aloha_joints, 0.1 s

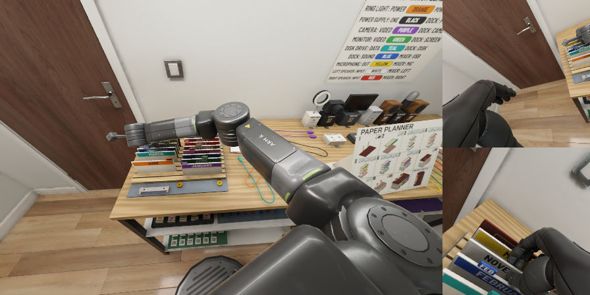R joints 87 6 -102 64 -138 77 -84, 648 -37 101, 18 -8 -98, 89 -41 19, 8, tips 15 36 125, 24 59 125, 6 59 126, -10 40 66, -22 39 60. L joints 32 119 20 117 121 -86 33, 272 342 476, 0 0 -100, -100 0 0, 96, tips 15 12 123, 21 -106 124, 4 -106 125, -13 -107 122, -28 -104 102. Torso joints 308. Base. Head -30 44. Camera 76 -38 582, 61 -36 -71, -50 -87 2
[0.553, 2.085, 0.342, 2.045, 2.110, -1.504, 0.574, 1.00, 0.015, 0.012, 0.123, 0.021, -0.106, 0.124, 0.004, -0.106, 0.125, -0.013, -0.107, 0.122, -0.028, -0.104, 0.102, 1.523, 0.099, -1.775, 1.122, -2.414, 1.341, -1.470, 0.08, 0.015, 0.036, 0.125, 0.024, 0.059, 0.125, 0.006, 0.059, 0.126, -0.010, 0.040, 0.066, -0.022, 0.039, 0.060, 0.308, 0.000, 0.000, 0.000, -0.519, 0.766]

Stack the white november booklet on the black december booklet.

[0.552, 2.085, 0.342, 2.044, 2.110, -1.504, 0.574, 1.00, 0.015, 0.012, 0.123, 0.021, -0.106, 0.124, 0.004, -0.106, 0.125, -0.013, -0.107, 0.122, -0.028, -0.104, 0.102, 1.520, 0.099, -1.775, 1.119, -2.410, 1.338, -1.472, 0.00, 0.015, 0.041, 0.125, 0.024, 0.054, 0.125, 0.006, 0.054, 0.125, -0.010, 0.040, 0.066, -0.022, 0.040, 0.059, 0.308, 0.000, 0.000, 0.000, -0.520, 0.766]
